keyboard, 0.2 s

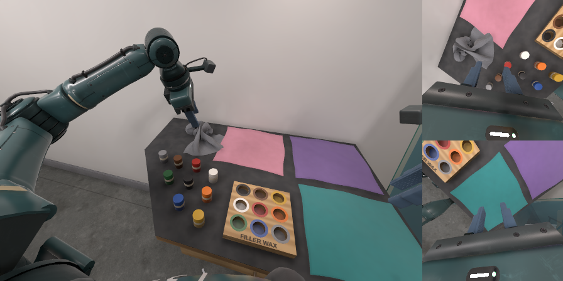R 353 265 183, -1 98 22, 63 -16 76, 34. L -50 252 442, 24 93 28, 9 27 -96, 47. Base. Head 22 38. Camera 1256, 0 61 79, 100 0 0

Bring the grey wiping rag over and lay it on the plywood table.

L> a8 f22 w12 k4 q4 j2
